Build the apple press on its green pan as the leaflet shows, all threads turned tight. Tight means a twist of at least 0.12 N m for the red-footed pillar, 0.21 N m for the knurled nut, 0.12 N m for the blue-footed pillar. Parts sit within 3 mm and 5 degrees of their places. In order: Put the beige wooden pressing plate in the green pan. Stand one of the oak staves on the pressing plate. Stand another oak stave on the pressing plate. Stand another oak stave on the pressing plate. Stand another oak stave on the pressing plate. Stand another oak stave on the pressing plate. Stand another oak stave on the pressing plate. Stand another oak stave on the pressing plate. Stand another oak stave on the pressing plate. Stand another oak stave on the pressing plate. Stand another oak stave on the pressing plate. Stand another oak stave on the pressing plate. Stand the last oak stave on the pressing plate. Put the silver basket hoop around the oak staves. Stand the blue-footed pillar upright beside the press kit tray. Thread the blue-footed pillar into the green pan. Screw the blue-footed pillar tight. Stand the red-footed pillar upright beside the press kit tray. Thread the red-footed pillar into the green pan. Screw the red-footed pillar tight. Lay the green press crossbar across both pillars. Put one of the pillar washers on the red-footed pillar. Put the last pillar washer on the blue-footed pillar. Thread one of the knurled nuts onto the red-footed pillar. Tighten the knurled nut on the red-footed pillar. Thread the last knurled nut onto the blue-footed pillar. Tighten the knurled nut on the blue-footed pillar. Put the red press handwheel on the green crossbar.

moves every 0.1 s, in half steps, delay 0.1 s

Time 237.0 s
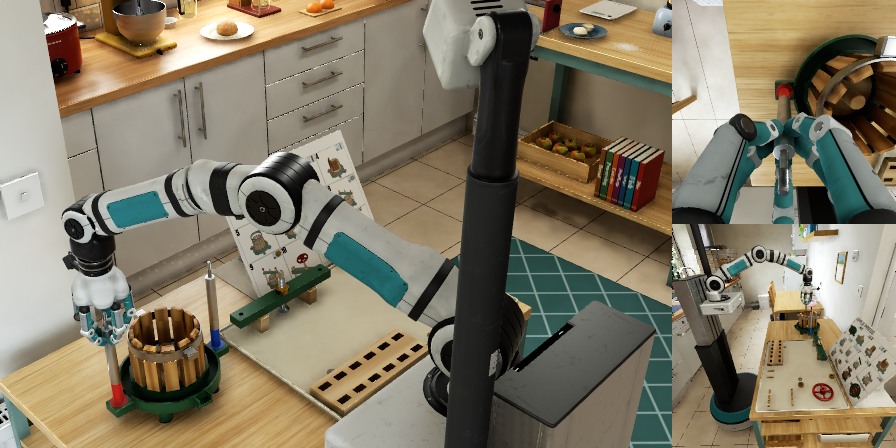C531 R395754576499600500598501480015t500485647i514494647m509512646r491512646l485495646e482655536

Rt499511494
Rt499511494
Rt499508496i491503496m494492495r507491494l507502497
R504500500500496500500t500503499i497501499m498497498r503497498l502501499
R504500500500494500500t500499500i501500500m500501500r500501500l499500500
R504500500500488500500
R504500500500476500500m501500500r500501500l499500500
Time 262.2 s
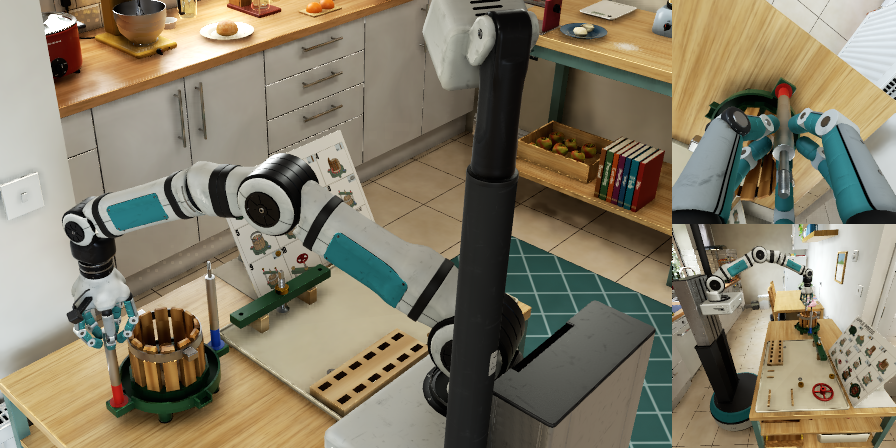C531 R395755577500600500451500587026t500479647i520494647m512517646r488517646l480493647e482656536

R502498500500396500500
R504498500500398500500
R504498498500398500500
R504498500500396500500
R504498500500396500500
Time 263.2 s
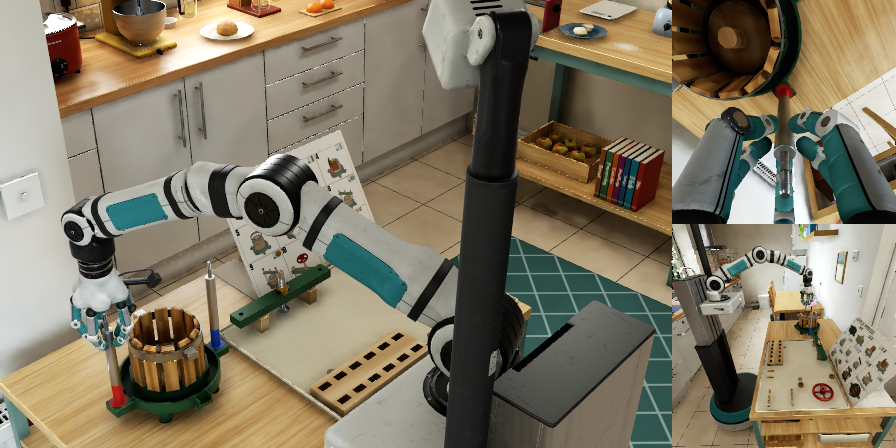C531 R395755576500600500436500423026t500479647i520494647m512517646r488517646l480493647e482656536

R502498500
R502496500500496500500
R504496500
hold
Rt500502500i498500500m499499500r501499500l502501500
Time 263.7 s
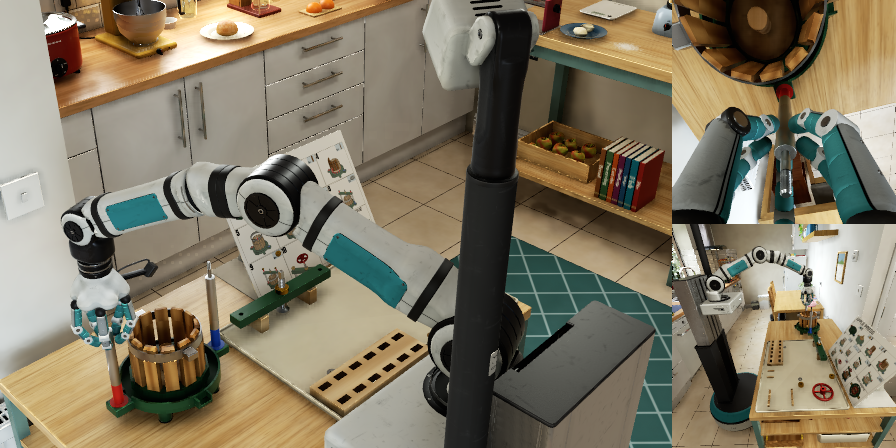C531 R395755577500600500459500409026t500479647i520494647m512517646r488517646l480493647e482656536

R504498500500504500500t500505500i495502500m498497500r502496500l505502500
R504498500500506500500t500505500
R504498500500508502500t500505500i495502500m497497500r503496500l505502500
R504498500500510502500t500505500i494502500m497496501r503496500l505502500
R504498500500520500500t500501499i498500499m500499500r501499499l502500499
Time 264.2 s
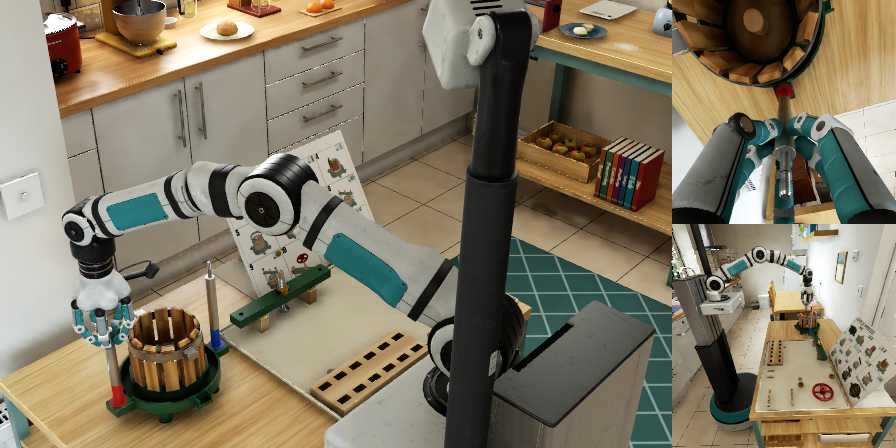C531 R395755577500600500454500411018t500484647i516495648m511515647r490514647l484495647e482656536

R502498498500532500500t500508495i486504492m493490493r508489492l513504492
R502500498500562500500t500517489i476508482m486481483r514479483l524507483
R502498500500590500500t500522485i469511475m481475477r518474477l531509476
R502496500500602500500m482477479l530509477
R502496500500604500500m482477479
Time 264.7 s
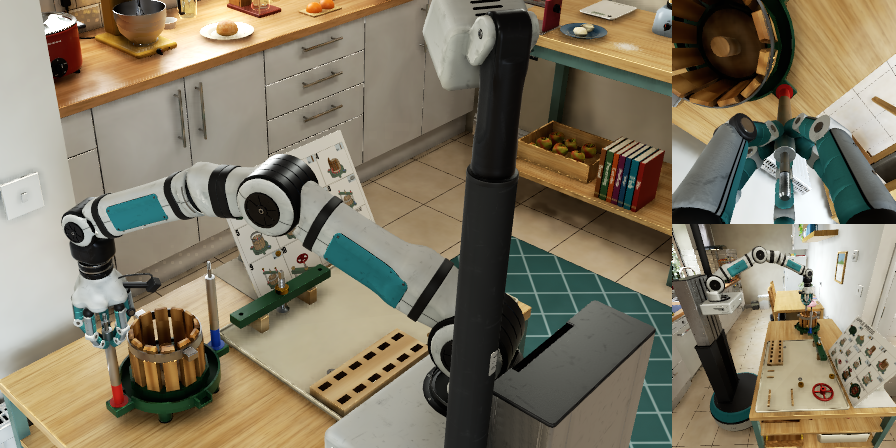C531 R395755577500600500415500448014t500486646i514495646m510512646r491513646l486496646e482656536

R502496500500606502500
R502496500500606502500r517475478l529508477
R502496500500604500500
R502496500500604500500
R502496502500606502500
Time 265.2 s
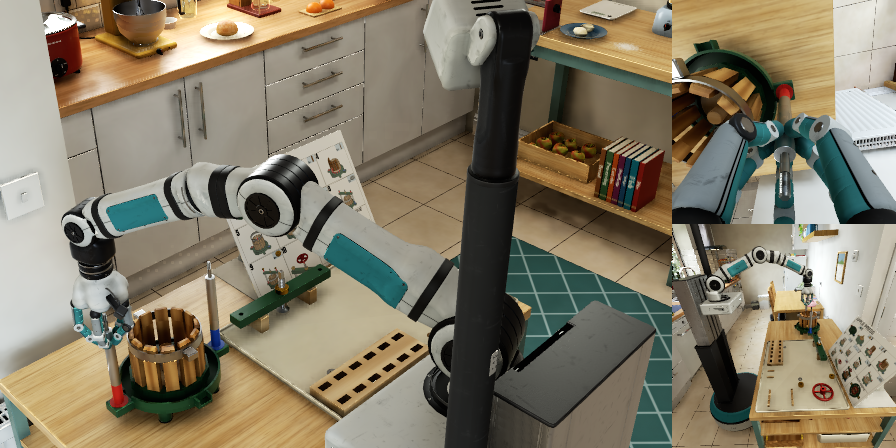C531 R395755576500600500409500542014t500486646i514495646m510512645r491512646l487496646e482656536

R502496502500606502500
R502496502500606500500
R502496502500606500500i471512476r516475478
R502496502500604502500
R504496502500604502500
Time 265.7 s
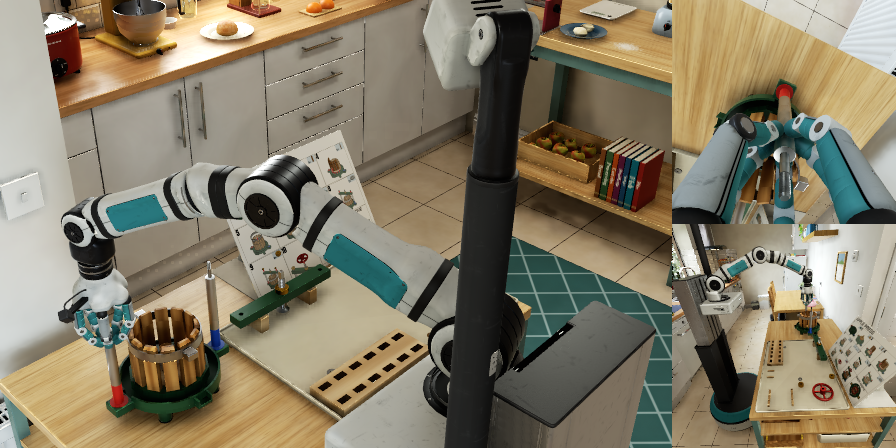C531 R395755576500600500485500599014t500486646i514495646m509512645r491512646l486496646e481656536

R504496502500606500500
R504496502500606500500
R504496502502602500500
R504496502502592500500
R504496502500580500500m480478479l530506478
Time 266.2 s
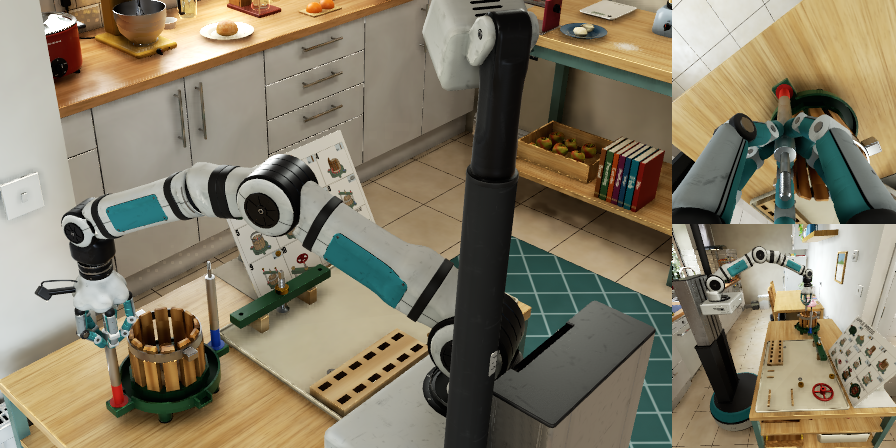C531 R395755576500600500572500570014t500486646i513494646m511511645r493513646l486497646e482656536

R504496502500562500500i472515476r513473478l530504478
R504494504500544500500i473517477m476481479r511472479l530501479
Ri473519477r510471479l530499479
Rm475482479l531498479
R504494502502502502500i474520477m474483479r509470479
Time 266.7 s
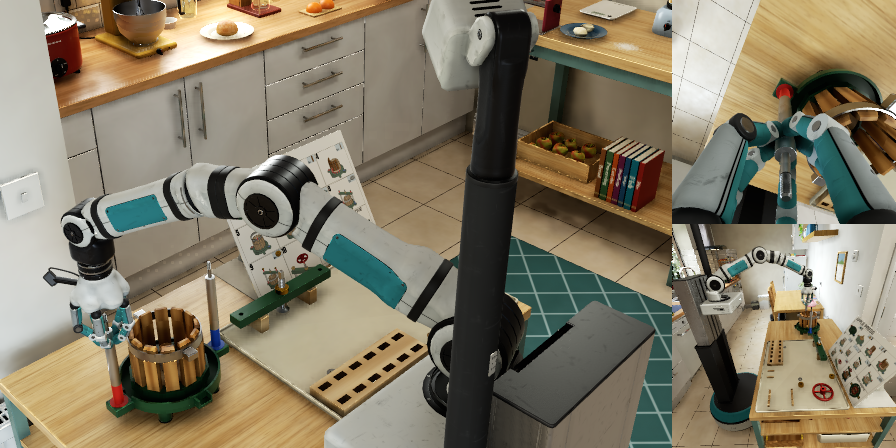C531 R395756576500600500593500536014t500486645i512492646m513509645r495514645l486499645e481656536

Ri474521476m474483478l531497478
R504494504500502500500
Ri474522476m473483478r508469479l532495478
hold
R504494502500506500500t501520487i475523476m473484478r507469478l532494478
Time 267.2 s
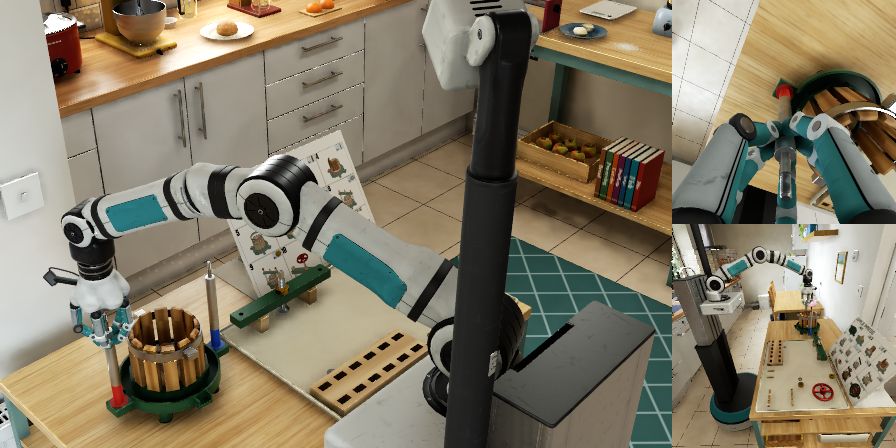C531 R395756576500600500594500535014t500486645i512492646m513510645r495514645l486499646e482656536

R504494502500522500500
R504494502500532500500t501520487i475524476m472484478r506468478l533492478
R506494503502524500500
Rt501521486i476525476m471486479r505467478l534490477
hold
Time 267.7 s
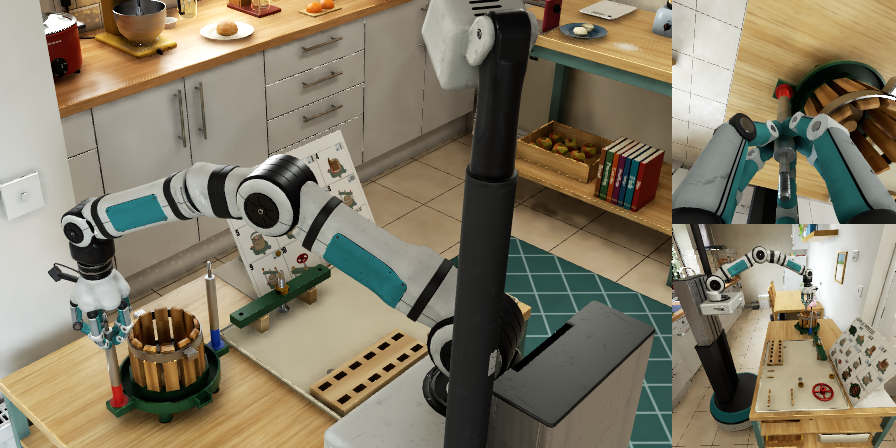C531 R395756576500600500598500520014t500486646i512492646m512509645r495514645l486499646e482656536

Rt501521486i477527476m471487479r504466477l534488476
Rt501514491i480516484m480490487r503476486l525493485
Rt500503499i496505498m495498498r501494498l506499498
Rt500499500i501496501m504499501r503500500l496511501
Ri502496501m504500501r503500499
Rt500500499i501496500m503500500r501500499l498509499
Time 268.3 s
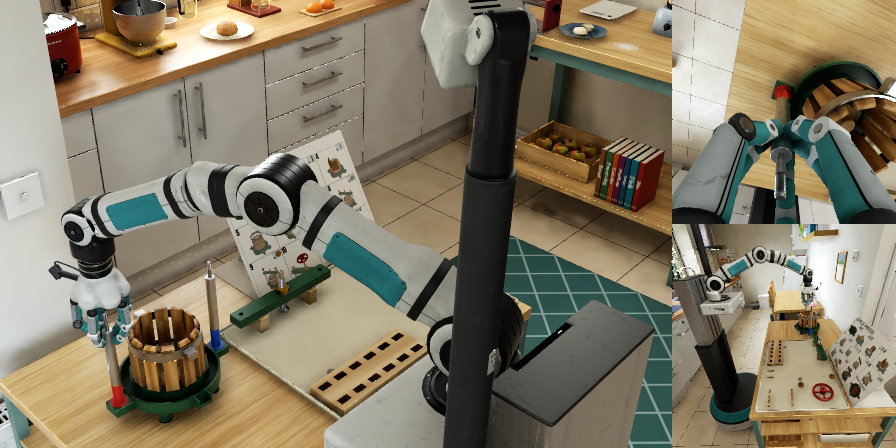C531 R395755577500600501598500519016t500484647i513496646m510510645r493516647l487489647e482656536

Rt500500499i500497499m501501499l500503498
Rt500498499i502497499m502503499r498502499l498503498
Rt500497499l497503498
R502498500m501502500
Rt500499500m500500501l499500500
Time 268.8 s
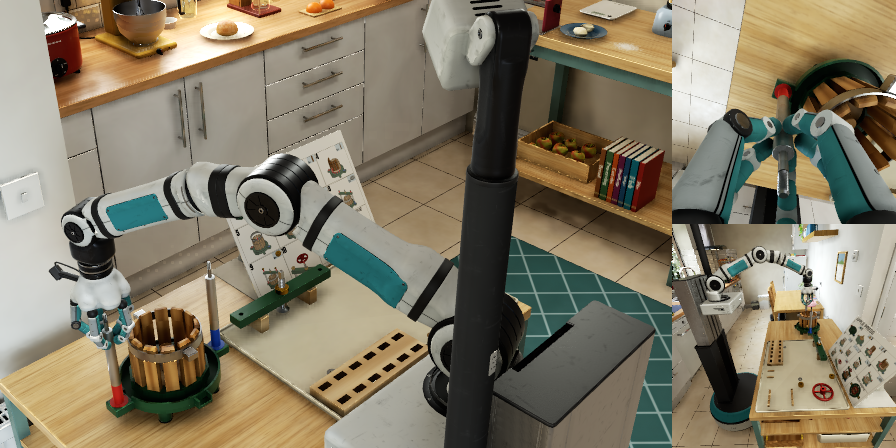C531 R395755577500600501598500519022t500481646i516490646m514512645r493517645l482498646e482656536

Rt500499501i503502501m499502501r498500501l499497501
Rm498503501r497499501l499496501
Ri503502501r496499501
Ri502501500m499502501l500498501
Ri501501500
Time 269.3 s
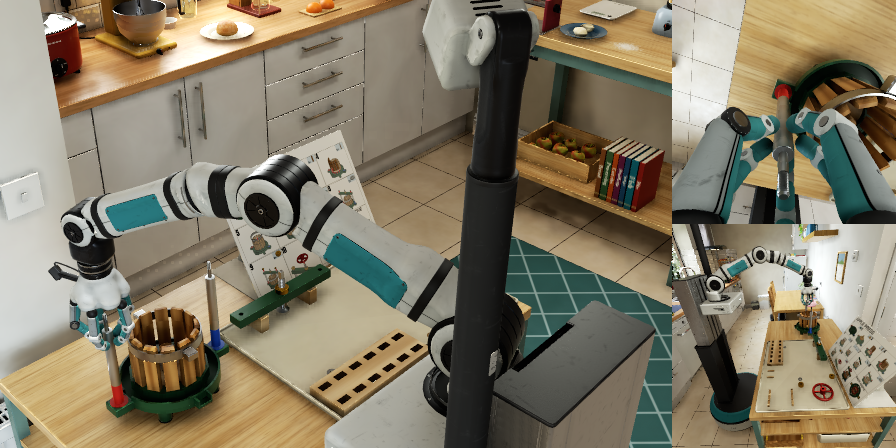C531 R395755577500600501598500519025t500479646i519492647m513515646r489517646l480495646e482656536

R504492500t500497500i503500500m501503500r498502500l498498500
R504476500m501503500r498503500l497499500
R504452500r498502500
R506422501
R513404509i501500500
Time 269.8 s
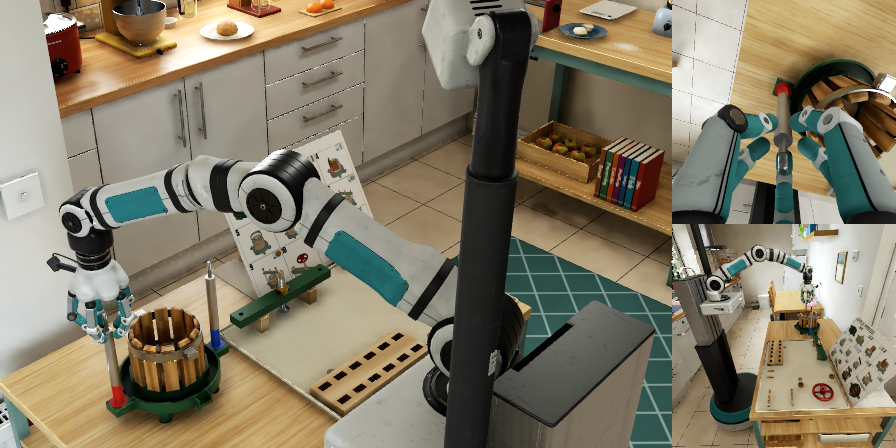C531 R395748577500600501598500519031t500477646i522493647m514519646r486519646l477493647e483654535

R535408535498504500500
R560428564498508500500
R580450588500510500500
R589466599500510500500
R595480603500512500500
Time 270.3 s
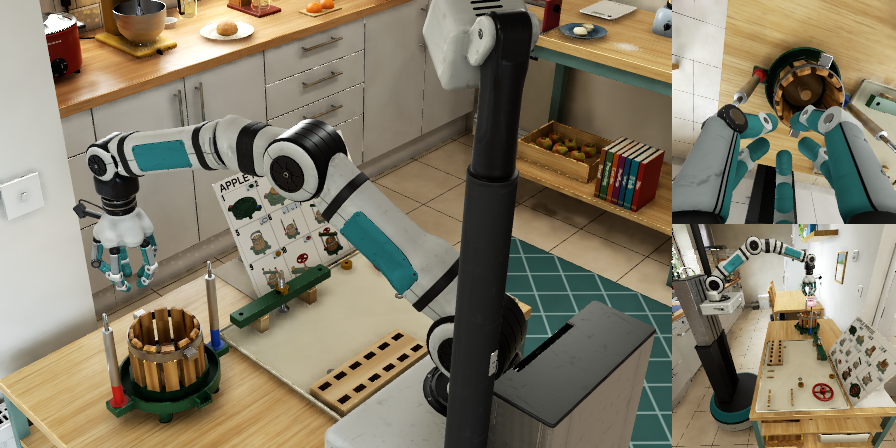C531 R408729592500600500599500513031t500476646i523493647m514519646r486519646l477493647e492643539

R595490605500512500500
R597500605500512500500
R597508603500514500500
R597514603500514498500
R595522603500512498500
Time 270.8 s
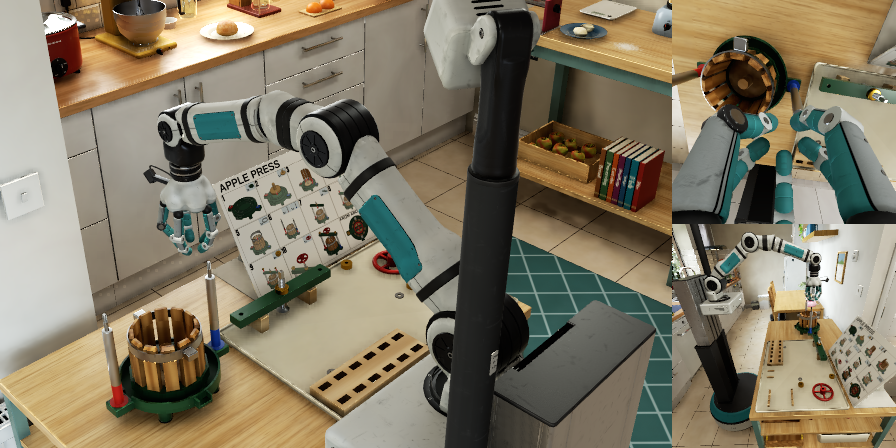C531 R433729620499600500600501501031t500476646i523493647m514519646r486519646l477493647e503640550

R593532603502512500500
R591540601502512500500
R587550596502510500500
R582564592500510500500
R575580583500508500500
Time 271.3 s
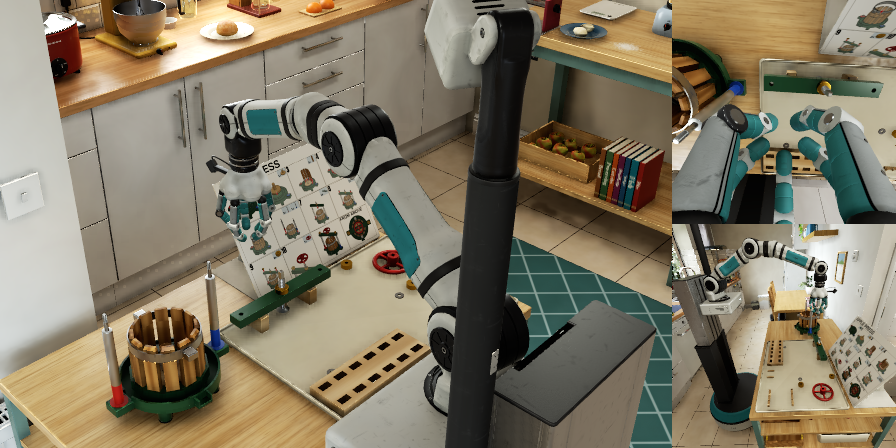C531 R457740647499600500600501491031t500476646i523493647m514519646r486519646l477493647e511648564

R566594570502506500500
R548604549502506500500
R529602529
R513578511
R504546502
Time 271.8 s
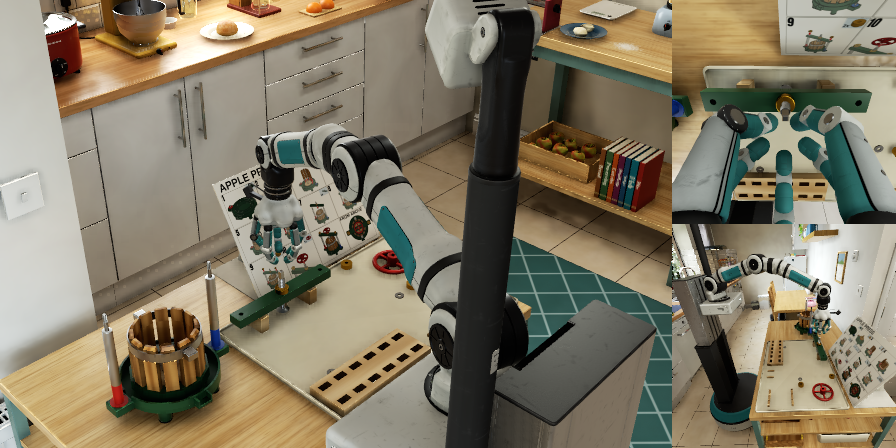C531 R471766662500600499599500486031t500476646i523493647m514519646r486519646l477493647e515667577

R502518498
hold
hold
R500498498
R500502498
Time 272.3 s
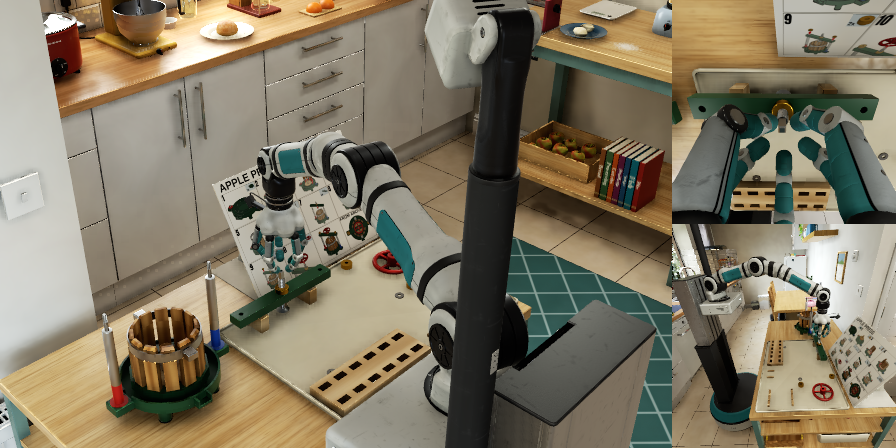C531 R471771662499600500599500486031t500476646i523493647m514519646r486519646l477493647e515670578

R500512496
R500526496
R500542496
R500550498502502498500
R500542498
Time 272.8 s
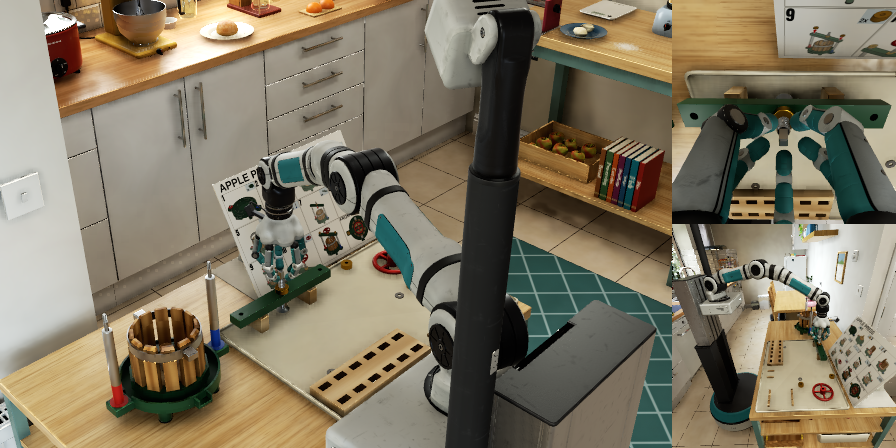C531 R470778662500600500599500486031t500476646i523493647m514519646r486519646l477493647e514674579

R500524498500500500500
R502508498
hold
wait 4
R500498496
hold
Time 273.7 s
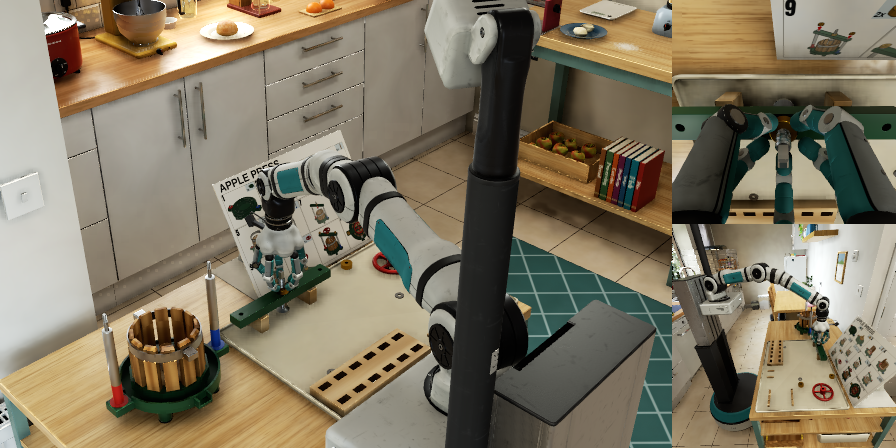C531 R470783662500600500599500485031t500476646i523493647m514519646r486519646l477493647e513678579

R500498496
hold
R500498498
Rt500502500i497501500m499498500r501498500l503500500
Rt500504500i495502500m497496500r503496500l505501500
Rt500504500i495502500l505501500
